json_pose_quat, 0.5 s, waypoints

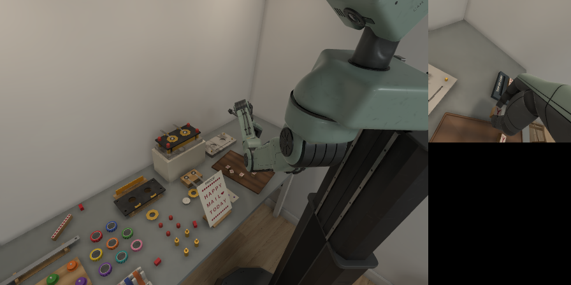R 59 -645 116, 8 19 -98, -84 -52 -17, 8, tips 19 36 148, 21 74 150, 8 54 76, -13 51 67. Base. Camera 328 411 931, -5 -79 -62, -100 2 5
{"arm": {"position": [0.059, -0.645, 0.116], "rotation": [0.103, -0.871, 0.480, 0.013], "gripper": 0.008, "thumb": [0.019, 0.036, 0.148], "index": [0.021, 0.074, 0.150], "middle": [0.008, 0.054, 0.076], "ring": [-0.013, 0.051, 0.067]}, "base": [0.000, 0.000, 0.000]}

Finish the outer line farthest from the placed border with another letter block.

{"arm": {"position": [0.010, -0.658, 0.114], "rotation": [0.139, -0.970, 0.197, 0.009], "gripper": 0.000, "thumb": [0.020, 0.049, 0.144], "index": [0.023, 0.062, 0.147], "middle": [0.008, 0.054, 0.075], "ring": [-0.013, 0.052, 0.067]}}
